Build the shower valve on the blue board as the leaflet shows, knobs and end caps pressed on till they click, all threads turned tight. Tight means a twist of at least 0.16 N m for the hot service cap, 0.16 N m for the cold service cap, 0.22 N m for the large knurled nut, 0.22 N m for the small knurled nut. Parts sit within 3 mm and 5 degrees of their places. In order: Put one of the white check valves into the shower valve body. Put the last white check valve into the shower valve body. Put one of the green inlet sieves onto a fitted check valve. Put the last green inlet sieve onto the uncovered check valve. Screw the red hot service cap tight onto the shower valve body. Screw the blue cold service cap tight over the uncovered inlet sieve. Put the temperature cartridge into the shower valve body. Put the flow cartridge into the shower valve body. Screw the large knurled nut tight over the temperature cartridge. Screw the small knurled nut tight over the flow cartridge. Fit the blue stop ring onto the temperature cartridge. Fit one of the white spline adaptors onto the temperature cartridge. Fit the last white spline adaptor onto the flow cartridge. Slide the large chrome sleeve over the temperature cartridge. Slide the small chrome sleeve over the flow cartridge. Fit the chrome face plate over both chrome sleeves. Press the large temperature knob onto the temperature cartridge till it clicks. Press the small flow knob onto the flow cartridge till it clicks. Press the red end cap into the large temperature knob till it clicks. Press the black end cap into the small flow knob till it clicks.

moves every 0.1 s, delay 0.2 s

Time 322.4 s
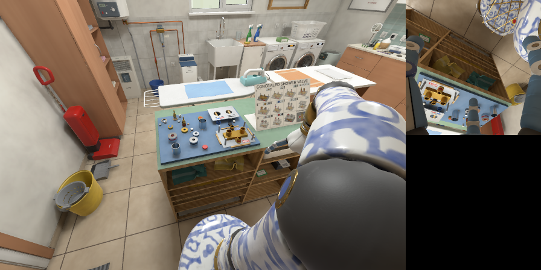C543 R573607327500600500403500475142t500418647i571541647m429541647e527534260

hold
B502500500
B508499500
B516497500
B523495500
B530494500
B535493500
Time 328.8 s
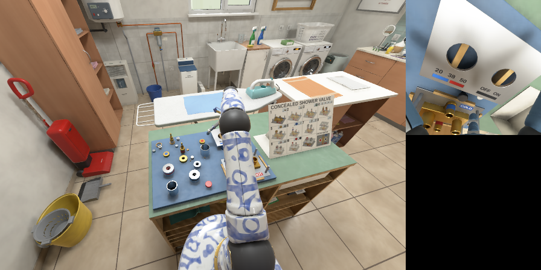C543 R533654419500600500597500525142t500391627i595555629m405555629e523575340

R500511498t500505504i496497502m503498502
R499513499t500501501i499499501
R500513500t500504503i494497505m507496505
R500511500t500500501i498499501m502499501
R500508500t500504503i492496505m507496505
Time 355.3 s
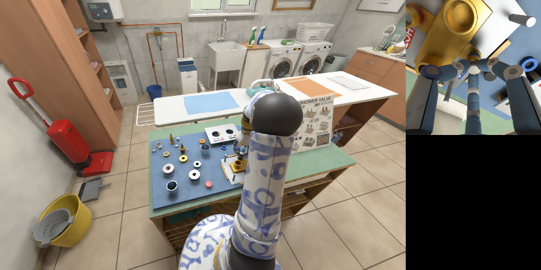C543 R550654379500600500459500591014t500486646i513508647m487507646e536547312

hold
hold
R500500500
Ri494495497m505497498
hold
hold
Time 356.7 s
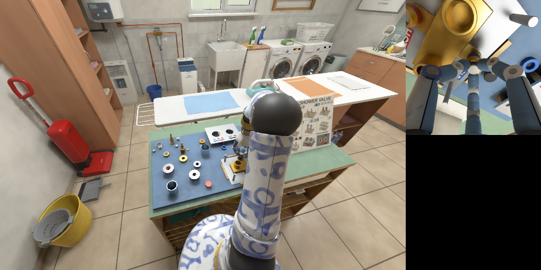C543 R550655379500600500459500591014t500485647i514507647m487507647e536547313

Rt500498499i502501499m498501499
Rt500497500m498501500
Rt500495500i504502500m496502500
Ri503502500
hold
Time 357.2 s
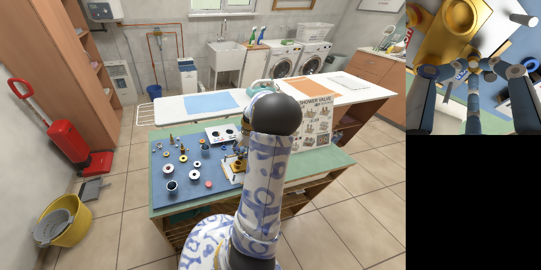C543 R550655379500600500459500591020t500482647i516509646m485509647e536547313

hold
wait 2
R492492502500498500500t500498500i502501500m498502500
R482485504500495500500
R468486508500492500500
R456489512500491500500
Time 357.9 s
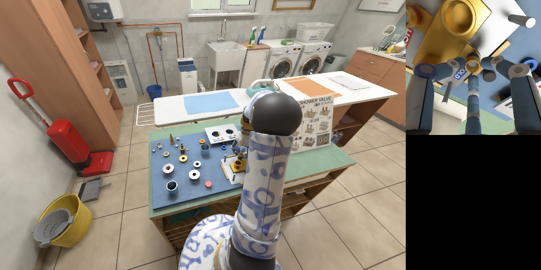C543 R548654379500600500458500591027t500478647i519510646m482510647e535547312

R449491513500490500500m499500500
R449492513500489500500
R448493513500489501500
R449494513500489501500
R448493513500489500500
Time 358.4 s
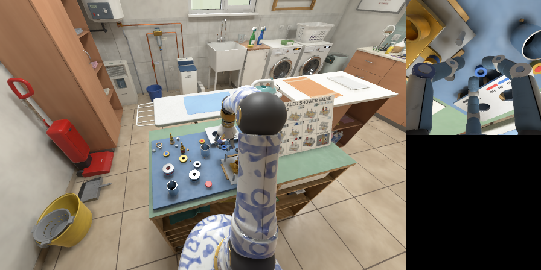C543 R525647385501600500443501582031t500477647i520511647m480512647e527547313

R449493513500490500500
R449493513501489501500
R450493513501489501500
R449493513500490501500
R449494513500490500500
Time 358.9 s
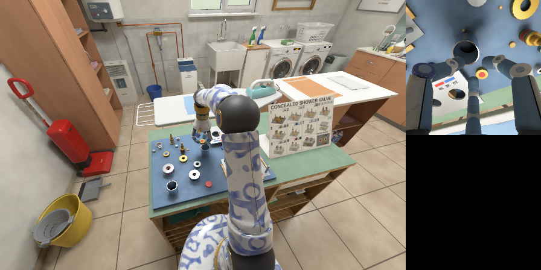C543 R493643393500600500425500566031t500477647i520511647m480512647e515554321

R450499513501489500500
R452508512501489501500
R461523510501489501500
R472536507501490500500
R486537504501492500500
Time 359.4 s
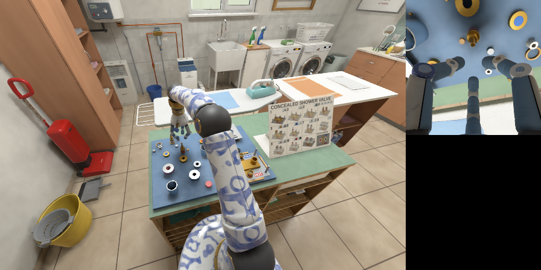C543 R467643400500600499414500551031t500477647i520511647m480512647e505565329

R495530502500494501500
R500516500500497501500
hold
R501500500
hold
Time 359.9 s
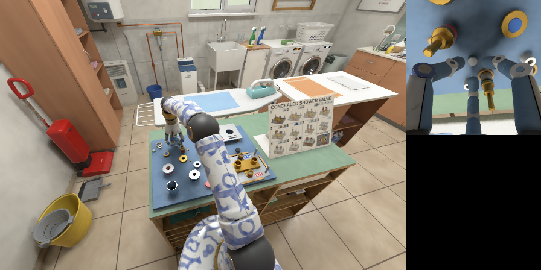C543 R459659402500600499408500540031t500477647i520511647m480512647e499575334

hold
hold
R501504500
R501509500
R500510500
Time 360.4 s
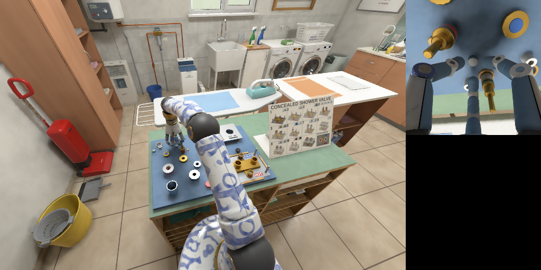C543 R460659402500600500408500540031t500477647i520511647m480512647e500574334

R500509499
R500507500501499500500
R500503500
R500501500500500500500
hold
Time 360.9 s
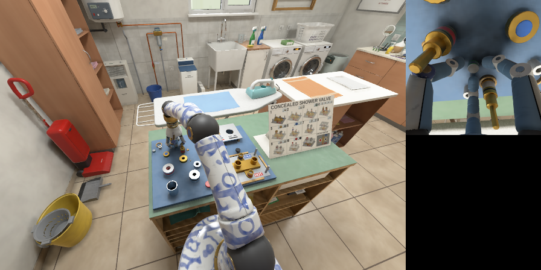C543 R460664402500600500408500539031t500477647i520511647m480512647e499576335

hold
Rt500503500i498499500m503498500
Rt500509500i493496500m508496500
Rt500512500i490494500m511494500
Rt500506500i494497500m506497500
Rt500505498i494497497m506496497
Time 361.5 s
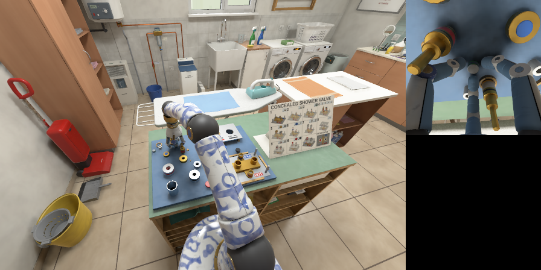C543 R460664402500600500408500539025t500480647i519510647m482510647e499576335

Rt500504497i494497496m506496496
hold
hold
hold
R500487500500501500500
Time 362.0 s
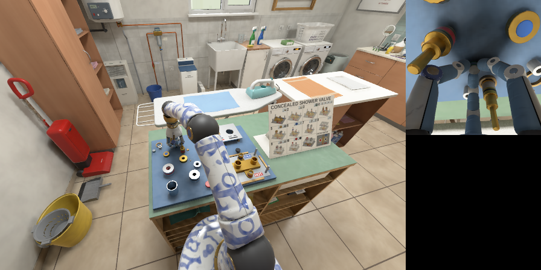C543 R460664402500600500408500539014t500486646i514507646m487507647e499576335

R501473499500503500500
R502461498500505500500
R505454497500507500500
R515455493500509500500
R526461488500509500500
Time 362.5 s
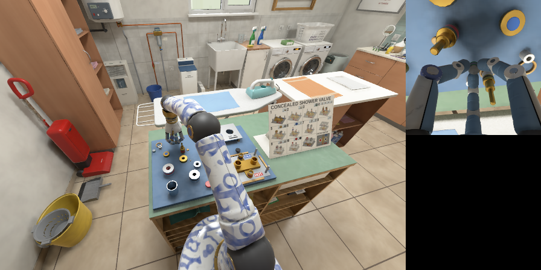C543 R460653402500600501410500543014t500486646i514507646m487507647e500572332

R536474482499508500500
R543485479499509500500
R546492478499509500500
R547496477499509499500
R547498477499509499500
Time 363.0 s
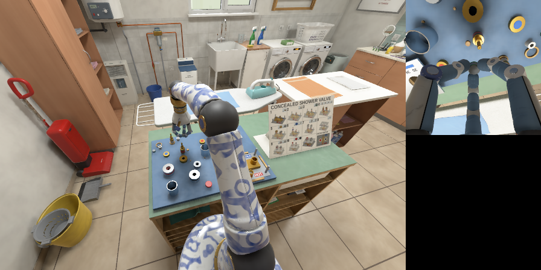C543 R478635393499600501419499559014t500486646i514507646m487507647e513552318

R547498477499508500500
R548498477499508500500
R547498477499509499500
R546498477499509499500
R546498477499508500500
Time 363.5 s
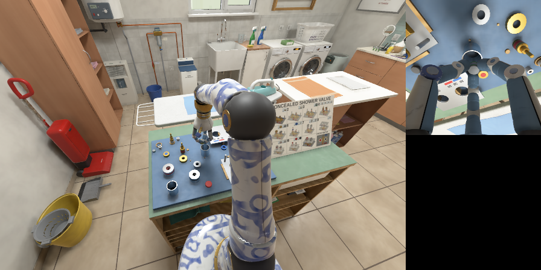C543 R502634381499600501429499570014t500486646i514507646m487507647e521543306

R546498478499508500500
R547498477499509499500
R546498478499509499500i496497498m506498497
R545498478500508500500
R545500478500508500500
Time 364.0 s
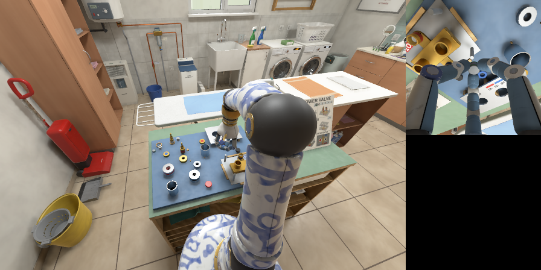C543 R528633369500600501442499581014t500486646i514507646m487507647e528537293

R545504478499509499500
R540516481499509499500
R532527485500508499500
R519529491500506499500
R508525496499505500500i494498498m504496498
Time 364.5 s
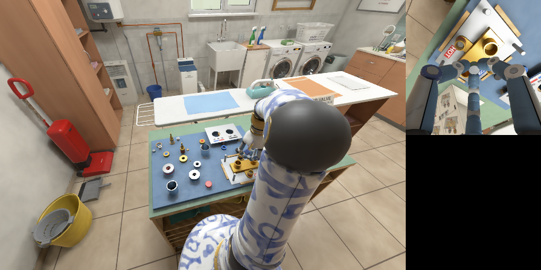C543 R553636357499600501456499590014t500486646i514507646m488508646e532536287

R502514499
R501505500500501499500
R500500500
hold
hold
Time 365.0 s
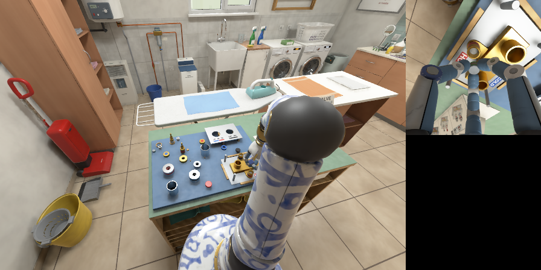C543 R558647354500600500463500593014t500486646i514507646m487507647e534537291

hold
R498506497501500500500
R496513495
R497514496501500501500
R498511497
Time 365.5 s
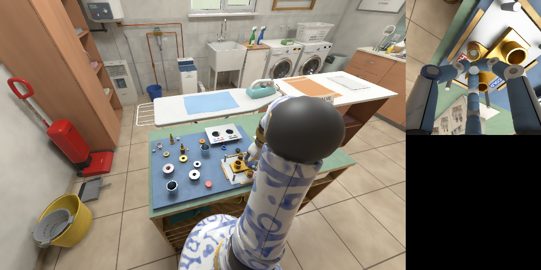C543 R558648353500600501463499593014t500486646i514507646m487507647e534537291

R499508498
R500505500
R500502500
hold
hold
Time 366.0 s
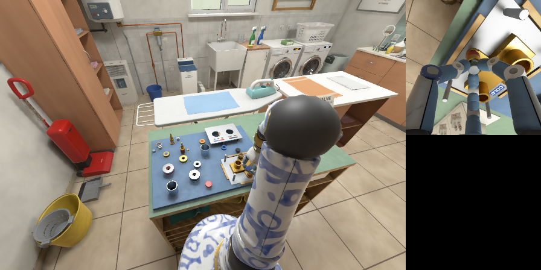C543 R557653352500600502463498593014t500486646i514507646m487507647e535538293

R500500500m506497497
hold
R500501500
R500502500500500499500
R500503500
R500503500
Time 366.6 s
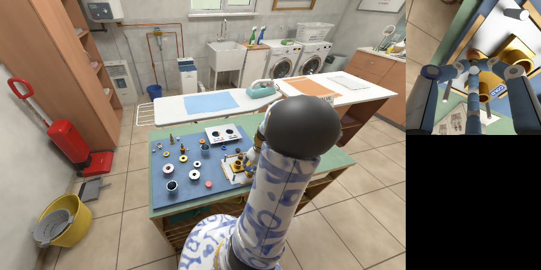C543 R557654352500600502463498593014t500486646i514507646m487507647e535538293

R500503500
R500502500
R500501500
hold
hold
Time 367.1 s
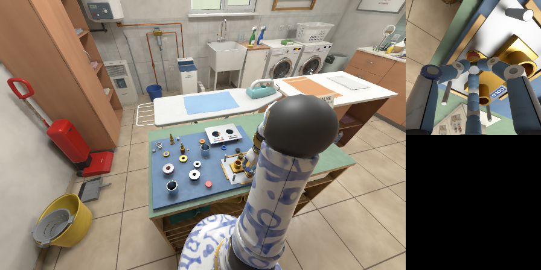C543 R557655352500600502463498593014t500486646i514507646m487507646e535538294

Rt500502499i497499499m502499499
Rt500501500i499500500m500500501
Rt500499500i501501500m499500500
Rt500498500i502501500m499501500
Rt500497500i502501500m498501500
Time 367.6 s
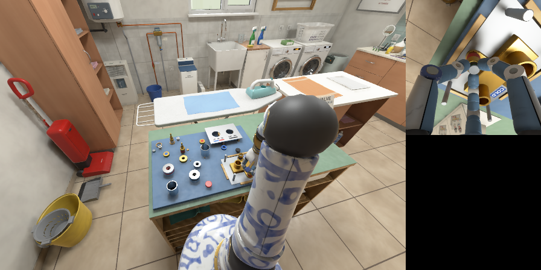C543 R557655352501600502463498593015t500485646i514508647m486508647e535538294

Rt500497500i503501500m497502500
Rt500496500i503501500m496502500
Ri502501500
Ri501501500
Rt500499500
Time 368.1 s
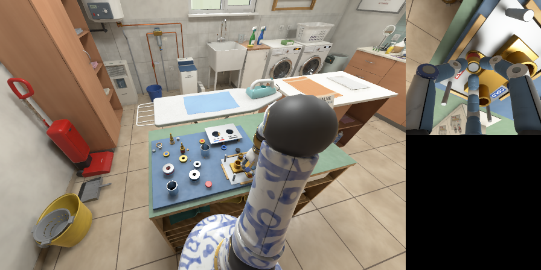C543 R557655352500600502463499593023t500481646i518509647m483510647e535538294

Rt500499500i500501500
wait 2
R495489502500498500500t500497500i502502500m498501500
R486479504500495500500
R471481509500493500500i502501500
R457488514500491500500
R449493517500489500500
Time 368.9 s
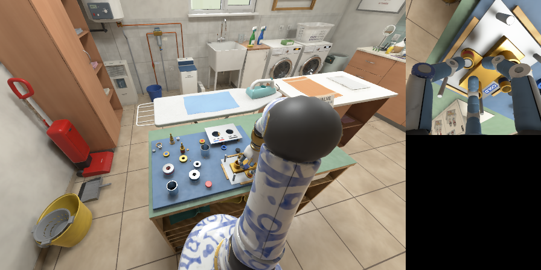C543 R552650354501600502459498591030t500477646i520512647m481511647e534537292

R448496516499489500500
R449498516500490501500
R449498517500490501500
R448498516500489500500
R447499517500489500500
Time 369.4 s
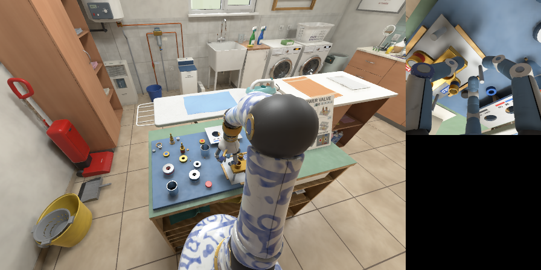C543 R524647363500600501442499581031t500476646i520512647m480511647e528538293

R448499516500489501500
R450498517500489501500
R449498517500489501500
R448499516501490501500
R448498516501490501500
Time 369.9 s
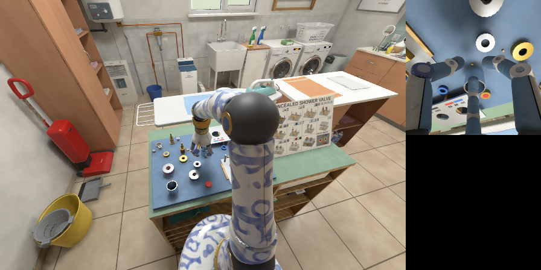C543 R495646372501600500426500567031t500476646i520512647m480511647e520542304

R448498517500489500500
R449499517500489500500
R448499516501489501500
R448498516501490501500
R448498517500490501500
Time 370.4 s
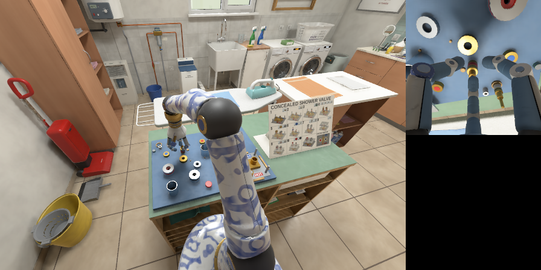C543 R466645381501600500414501550031t500476646i520512647m480511647e508552316

R448500517500489501500
R449504517501489501500
R455516515501489501500
R462528512501490500500
R476532508501492500500
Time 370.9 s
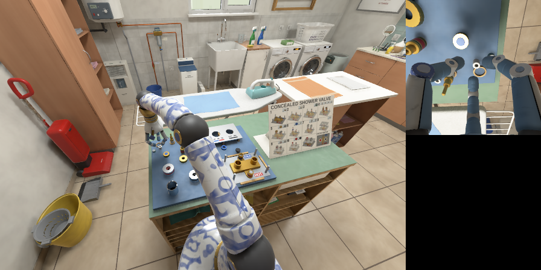C543 R437646390500600500405500532031t500476646i520512647m480511647e491571327

R490528504501493501500
R498515502
hold
R500500500
hold
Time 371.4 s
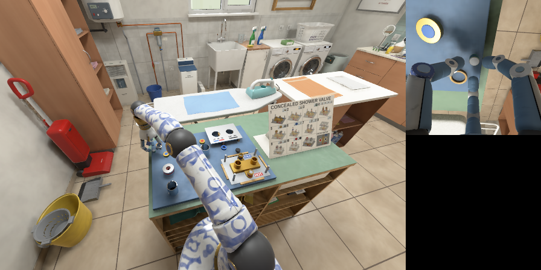C543 R429659393500600500402500520031t500476646i520512647m480511647e482588332

R500501500
R500505500
R500508499
R500509499
R500509500
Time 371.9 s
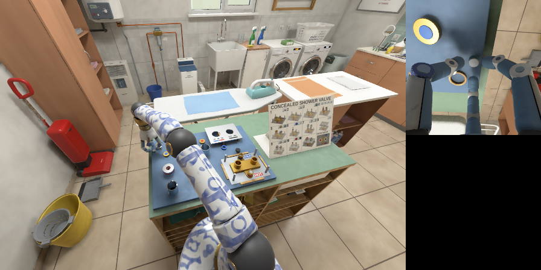C543 R429660392500600500402500520031t500476646i520512647m480511647e482588332

R500507500
R500504500
hold
hold
R500500500t500502500i497498500m503499500
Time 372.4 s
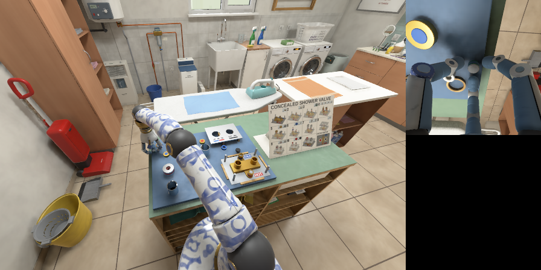C543 R428664392500600500402500520031t500476646i520512647m480511647e482588332

Rt500508500i492496500m507496500
Rt500511500i489494500m510494500
Rt500511500i495497500m509495500
Rt500505500i494497499m505497499
Rt500502498i495497497m504498497
Rt500503497i492495496m505496496
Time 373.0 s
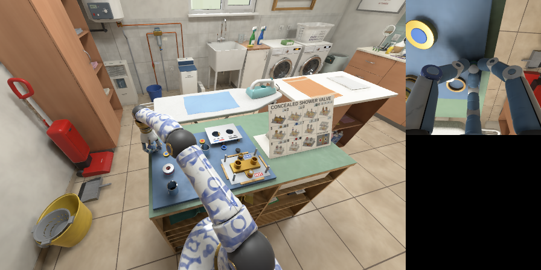C543 R428664392500600500402500520015t500485648i514508648m487508648e482589332

Ri494496497m505497497
hold
hold
R500487500500501500500
R501473500500502500500
